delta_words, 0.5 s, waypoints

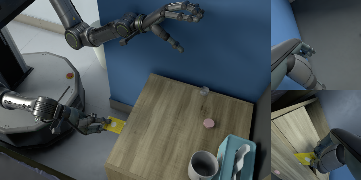R -116 850 487, 99 4 14, -3 100 -6, 0, tips 19 43 148, 28 60 149, 8 60 149, -12 49 70, -26 48 64. L 161 491 601, 83 20 -52, -19 98 8, 114, tips 18 13 147, 25 -124 148, 5 -125 149, -15 -125 145, -33 -123 122. Camera 842, 0 79 61, 100 0 0

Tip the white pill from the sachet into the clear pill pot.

R left 2 down 1 away 1 tipaway 0t502506498i499497499m499497499r501499500l501500500 L right 0t500500500i500500500m500500500
